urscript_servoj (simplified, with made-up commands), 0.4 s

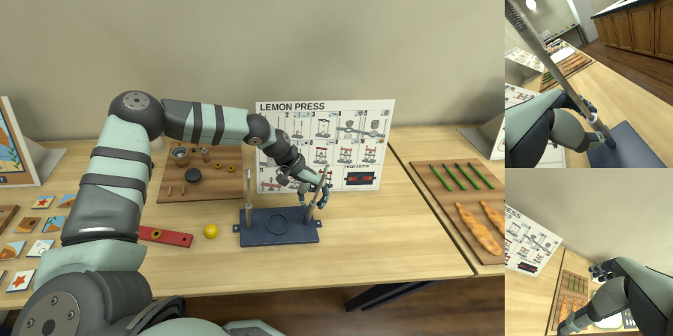R joints 160 -8 -41 53 -77 -51 54, 520 -214 1375, 0 0 -100, 100 0 0, 81, tips 13 -10 103, 18 89 104, 3 90 105, -11 90 102. L joints 107 35 62 98 26 -25 -66, 474 29 968, -33 -21 -92, -51 86 -2, 29, tips 13 -18 105, 21 -60 105, 5 -60 105, -8 -35 50. Torso joints 749. Base. Head 26 49. Camera 125 35 1479, 58 29 -76, 44 -90 0
right: servoj([2.7861, -0.1386, -0.7167, 0.9181, -1.3418, -0.8952, 0.9381])
right: rq_move(0)
right: set_thumb([0.013, -0.010, 0.103])
right: set_index([0.018, 0.089, 0.104])
right: set_middle([0.003, 0.090, 0.105])
right: set_ring([-0.011, 0.090, 0.102])
left: servoj([1.8685, 0.6037, 1.0842, 1.7118, 0.4599, -0.4315, -1.1436])
left: rq_move(163)
left: set_thumb([0.013, -0.018, 0.105])
left: set_index([0.021, -0.060, 0.105])
left: set_middle([0.005, -0.060, 0.105])
left: set_ring([-0.008, -0.035, 0.050])
set_torso([0.749])
set_base([0.000, 0.000, 0.0000])
set_head([0.4592, 0.8564])

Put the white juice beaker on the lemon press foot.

left: servoj([1.8857, 0.6027, 1.0867, 1.6992, 0.4679, -0.4542, -1.1381])
left: rq_move(156)
left: set_thumb([0.013, -0.017, 0.105])
left: set_index([0.020, -0.061, 0.106])
left: set_middle([0.005, -0.061, 0.105])
left: set_ring([-0.008, -0.034, 0.055])
set_base([0.000, 0.000, -0.0004])
set_head([0.4572, 0.8552])
